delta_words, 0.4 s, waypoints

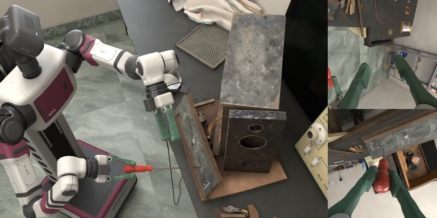R -202 1144 576, 89 43 17, 8 -50 86, 21. L -55 934 574, 23 64 -73, 50 -72 -48, 48. Camera 1349, -6 81 58, 100 8 0

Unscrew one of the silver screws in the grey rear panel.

R left 1 up 2 tipaway 45 cw 21 tipleft 10 close 21 L right 0 cw 1 tipleft 1
